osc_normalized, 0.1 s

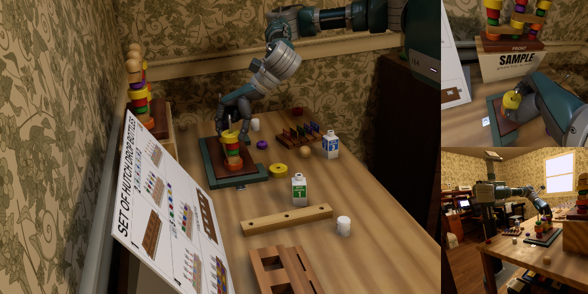R 588 -30 117, 27 31 -91, 77 -64 1, 27, tips 15 17 124, 15 74 125, 7 45 63, -10 43 56, -22 41 51. Base. Camera 712 920 572, -9 -89 -45, -98 15 -10

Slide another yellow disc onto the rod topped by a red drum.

[-0.003, -0.003, -0.009, 0.000, 0.000, 0.000, 0.43, -0.002, -0.082, 0.012, -0.007, 0.075, 0.013, 0.000, 0.000, 0.000, 0.000, 0.000, 0.000, 0.000, 0.000, 0.000, 0.000, 0.000, 0.000]
